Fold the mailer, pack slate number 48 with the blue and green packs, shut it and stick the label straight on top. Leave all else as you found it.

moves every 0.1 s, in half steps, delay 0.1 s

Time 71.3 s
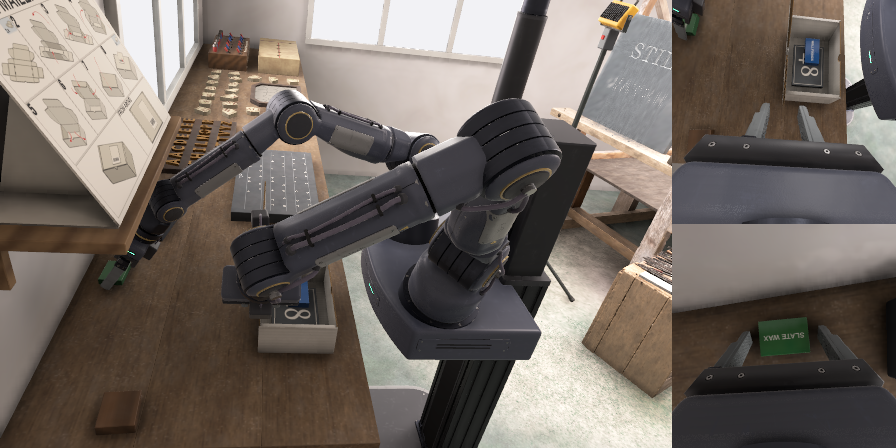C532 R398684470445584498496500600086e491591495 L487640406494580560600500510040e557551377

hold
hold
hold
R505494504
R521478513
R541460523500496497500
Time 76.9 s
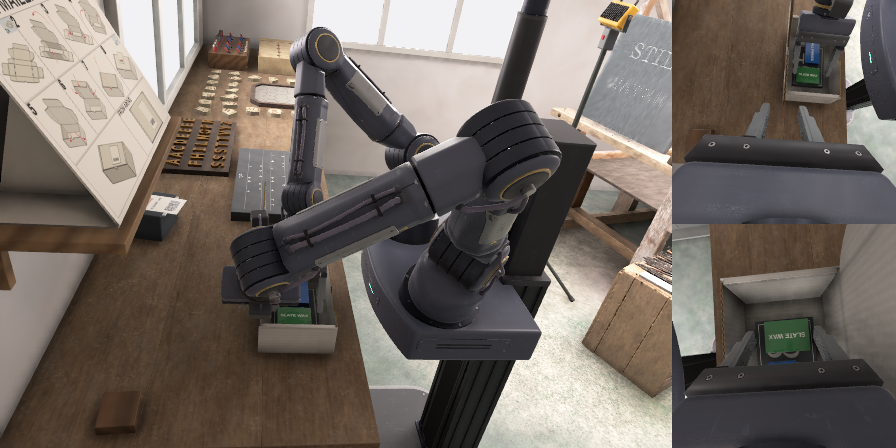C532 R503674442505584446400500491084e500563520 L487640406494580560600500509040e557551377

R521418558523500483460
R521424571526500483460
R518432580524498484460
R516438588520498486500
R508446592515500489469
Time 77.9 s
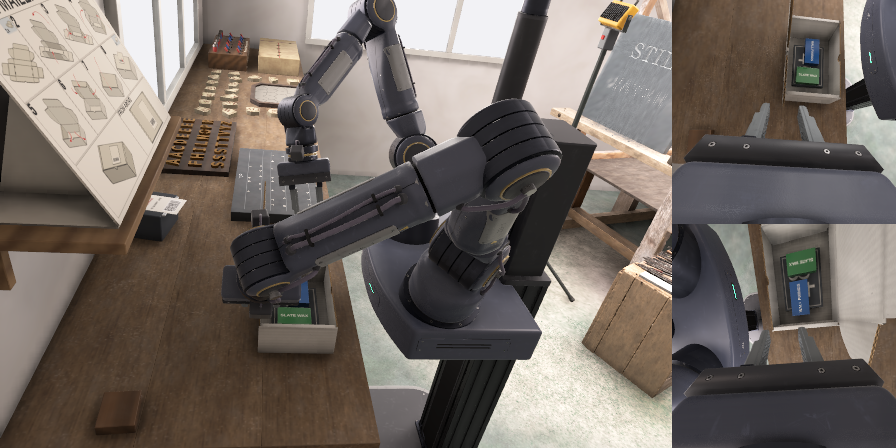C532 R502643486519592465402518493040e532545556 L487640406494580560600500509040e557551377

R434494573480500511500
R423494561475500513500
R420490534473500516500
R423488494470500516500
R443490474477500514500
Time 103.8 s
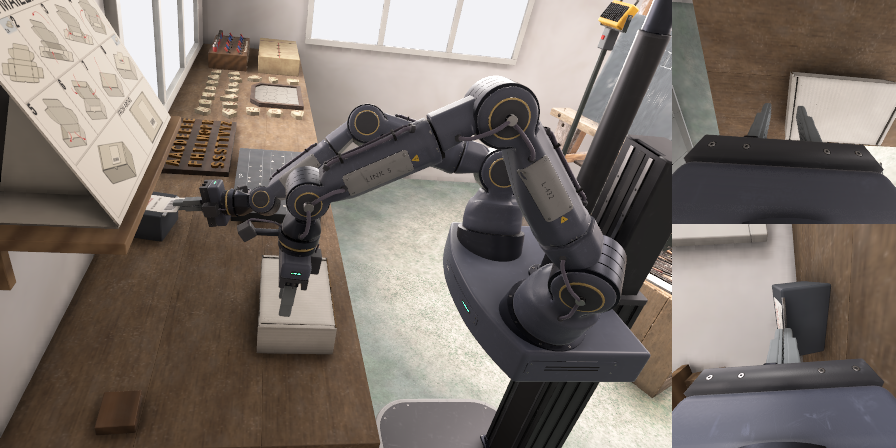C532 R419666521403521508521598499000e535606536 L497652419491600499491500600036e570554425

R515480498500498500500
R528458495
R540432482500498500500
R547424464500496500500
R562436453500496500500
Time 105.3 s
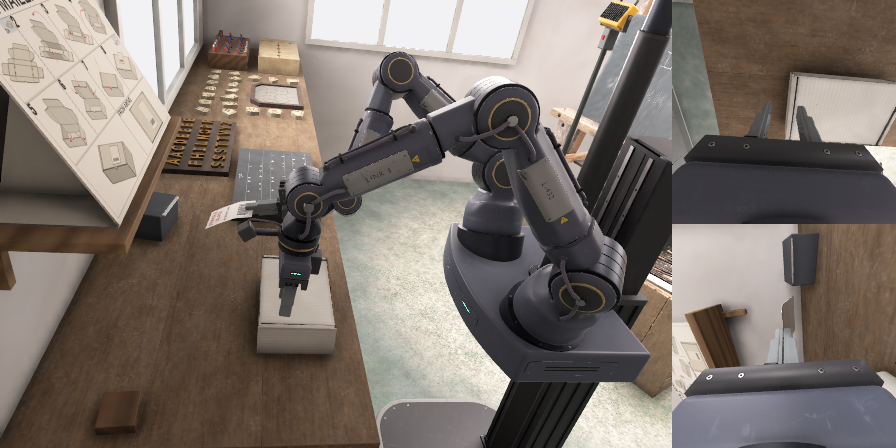C532 R470649495402520499520598500000e546573536 L497652419491600499491500600036e570554425

R598500455500496500500
R599500453
R597502452499496502500
R588504444502496501500
R580506432502496501500
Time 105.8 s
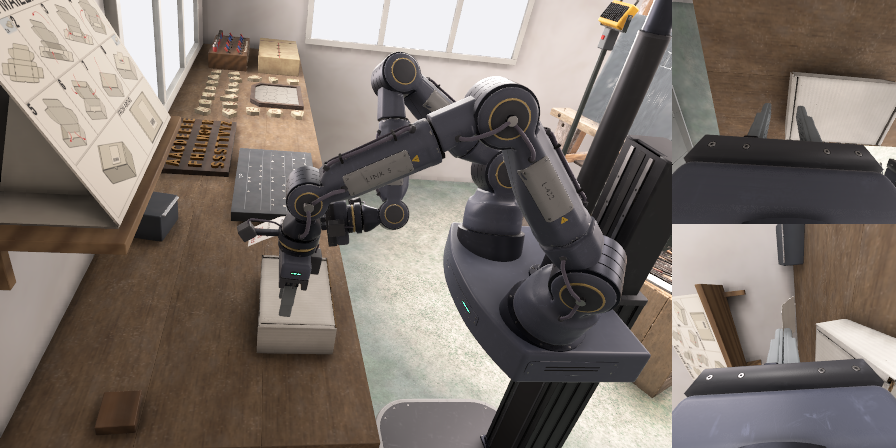C532 R496650483402520495520598501000e545573528 L497652419491600499491500600036e570555425

R554512417500496500500
R530516407499496502500
R513514415
R508512433500498500500
R505504464
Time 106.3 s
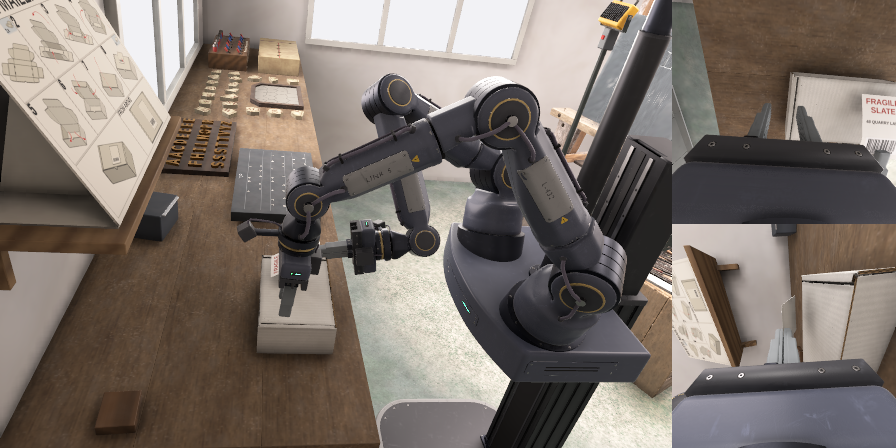C532 R508653460402519492519598502000e540582506 L497652418491600499491500600036e570555425

hold
hold
R502500501
R502502501 L502500507
R499514502 L496506539500500497500e488514529
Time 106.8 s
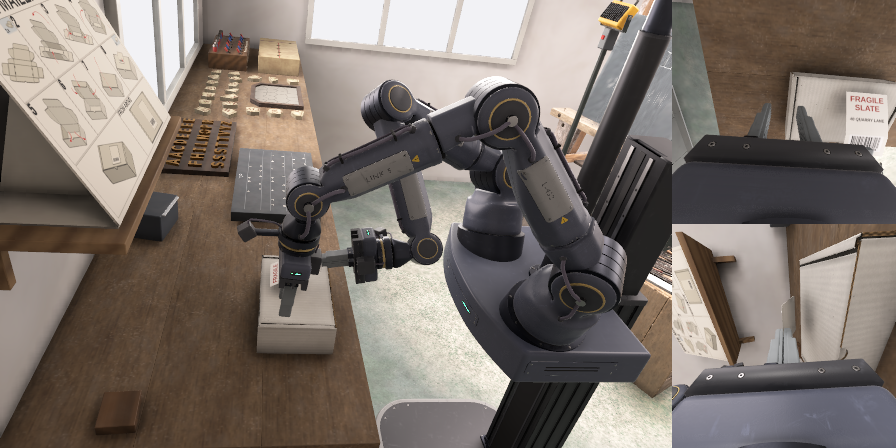C532 R508654457402520492519598502000e540583505 L497652419491600499491500600036e570555425

R500526503 L490512573500500494500
R505534504500498497500 L487516592500500494500
R510534504501498493500 L485518593501500496500
R513530501502500486500 L485518593502500494500
R510524501503500479500 L486522589501500493500
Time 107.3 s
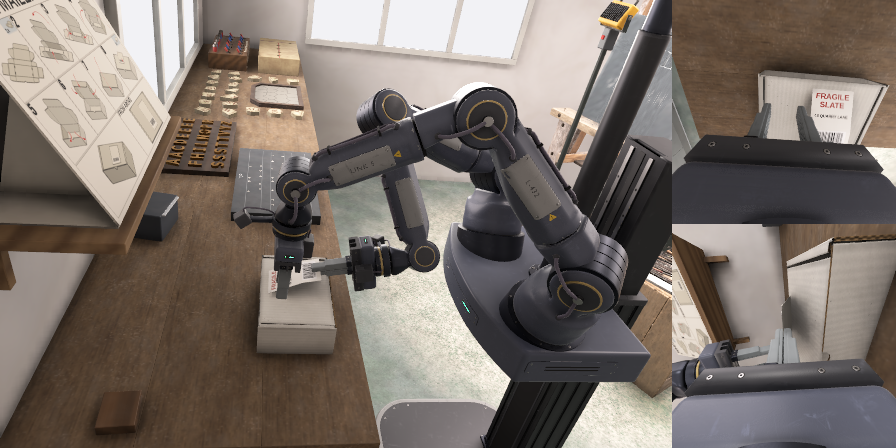C532 R509661457403523491523597502000e538588504 L493656439496600500491500600036e565562437

R507520501502500473500 L490534584
R506518502502500473500 L494548574501500496500
R506510500500500484500 L497546543
R504502498500500494513 L499536513
R503496500 L501524498
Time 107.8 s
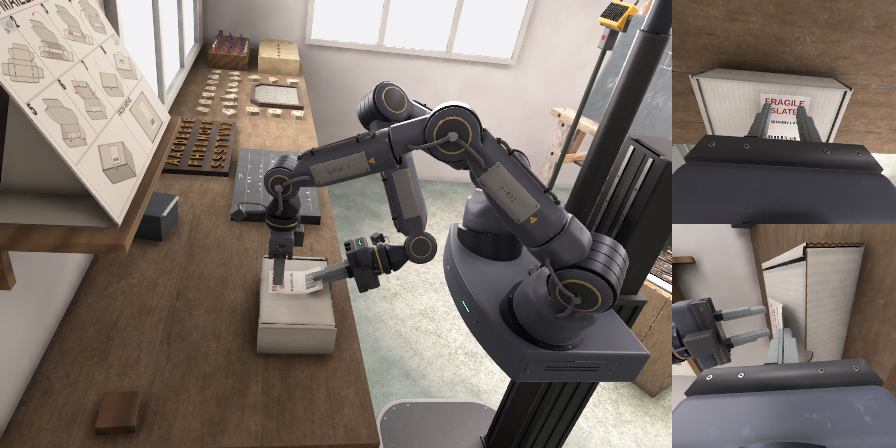C532 R510666457409540492540591504000e539585509 L491666456500600500491500600036e560571445

L501518498
R503496500500500500500
R506498502
R525490511
R541480525 L503508500
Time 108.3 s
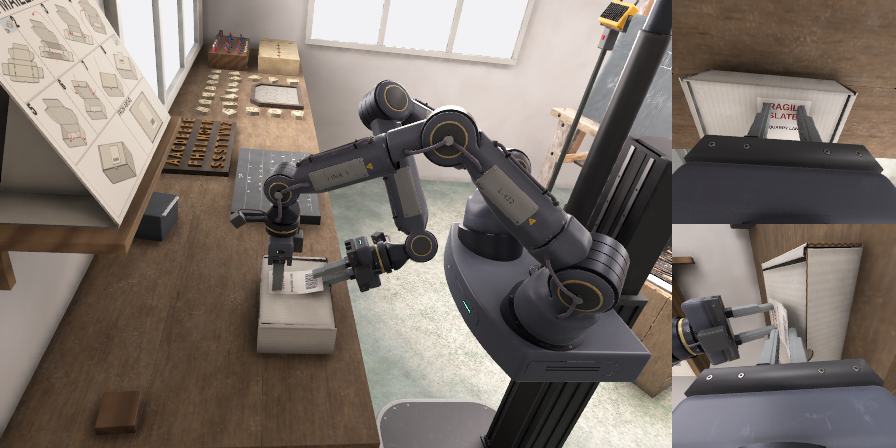C532 R511665458409541492541591504013e539584509 L491669456500600500491500600036e559573445

R533468550 L506494500
R515462574 L513480501
R493462587 L540476503
R479470588500500500540 L564488505e538456512
R469480584500500500540 L549506505
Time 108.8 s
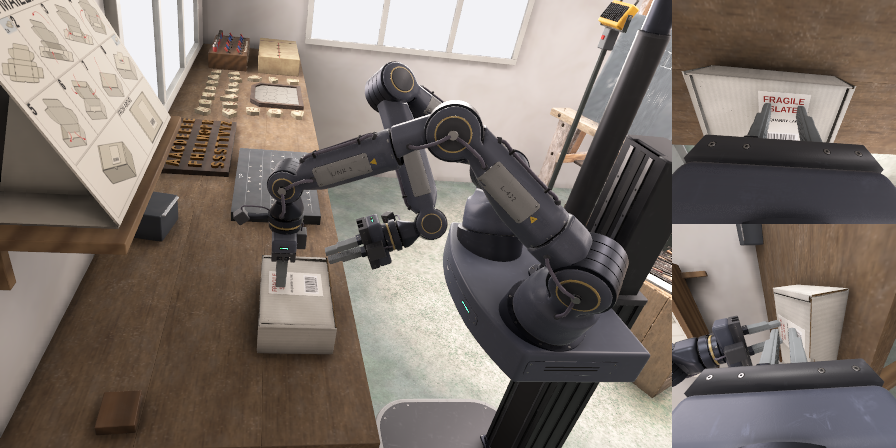C532 R515658472409541492541591504013e543575521 L494666456500600500491500600036e562569445

R461486585502500501540 L520518501
R453488584502500501540 L503522497
R457490577500500500540 L501518498
R475492550500500500540 L503510500
R493496518500500500534 L503506500
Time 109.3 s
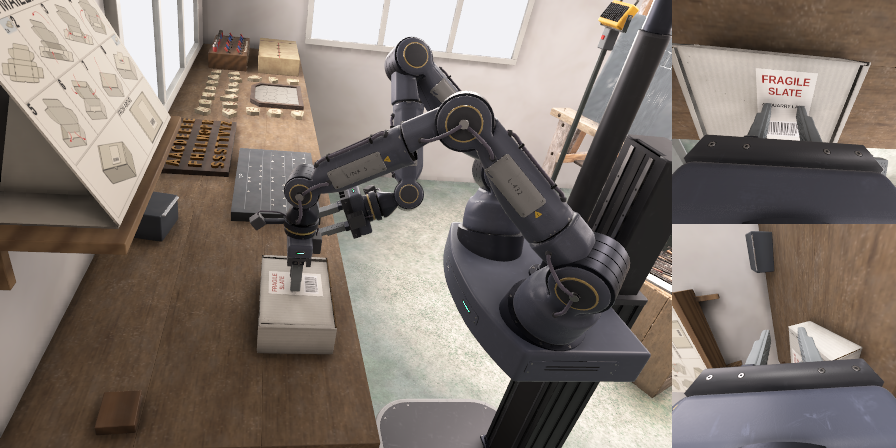C532 R505654495409541492541591504046e554565543 L500669457500600500491500600036e565566447

L506488500
L514468499
L540466503
L564486505
L550512504
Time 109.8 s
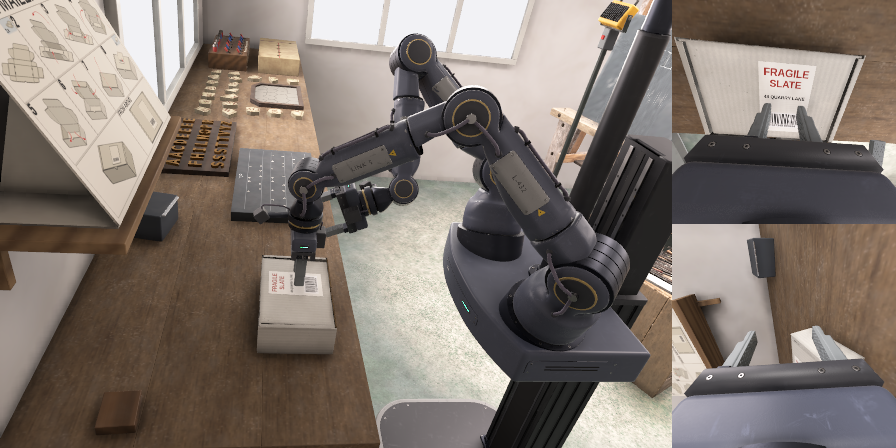C532 R504654497409541491541591504080e556565545 L503665457500600500491500600036e568562446

L518528500
L501530498
L501522498
hold
L503504497
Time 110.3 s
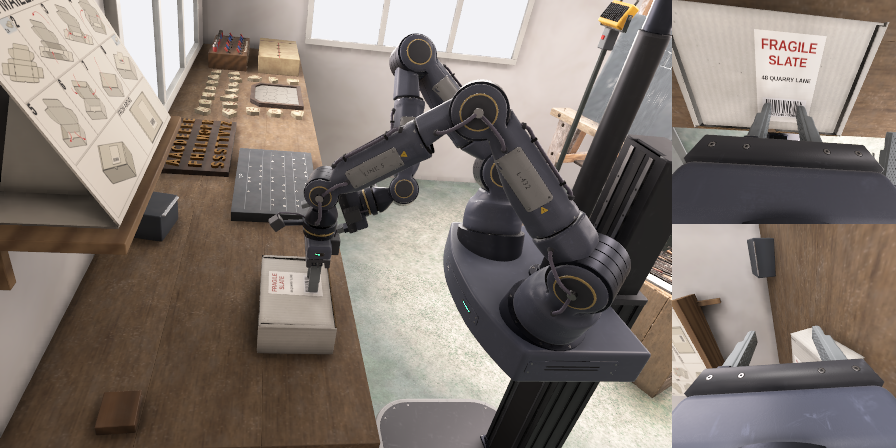C532 R504654497409541492541591504080e556565545 L509669457500600500491500600036e570561447

L503472484
L503436466501500498540
L503428439500500500540
L504446416500500500540
L502460401500500500540e511476451
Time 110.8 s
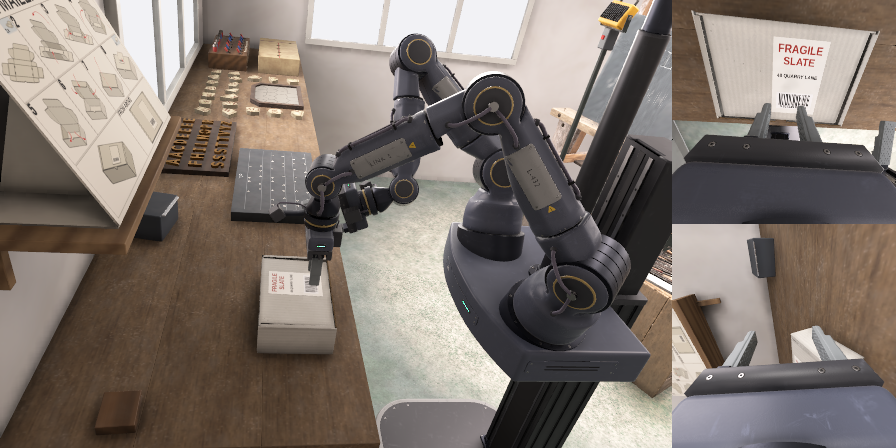C532 R504654497409541491541591504080e556565545 L510658449500600500491500600036e574554439

L500464397500500500540
L503466399498500499528
L503468402
L502468401
L502470406
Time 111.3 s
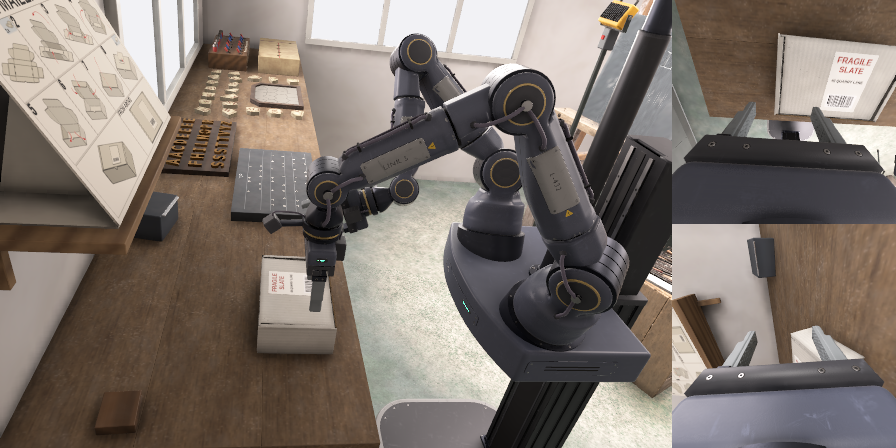C532 R504654497409541491541591504080e556565545 L510649422500600500491500600080e576549425

L500480442
L503492479
hold
hold
hold
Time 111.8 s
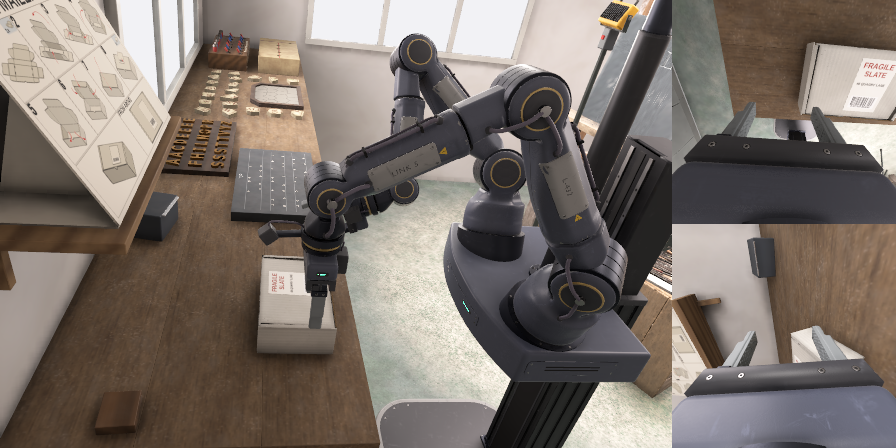C532 R504654497409541492541591504080e556565545 L509646412500600500491500600080e577548421

hold
hold
hold
hold
hold
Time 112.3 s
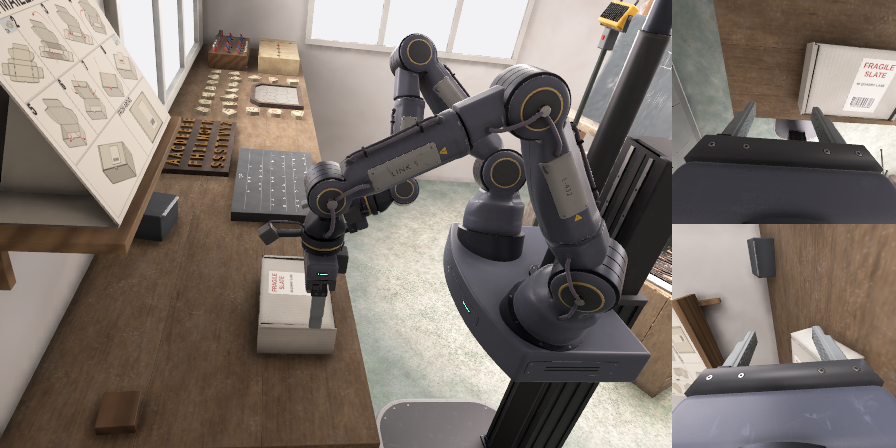C532 R504654497409541492541591504080e556565545 L509646412500600500491500600080e577548421

hold
hold
hold
hold
hold
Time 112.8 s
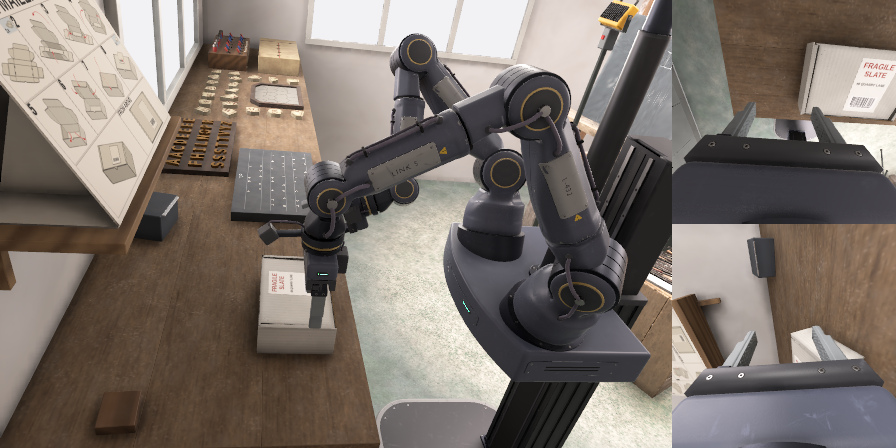C532 R504654497409541492541591504080e556565545 L509646412500600500491500600080e577548421

done
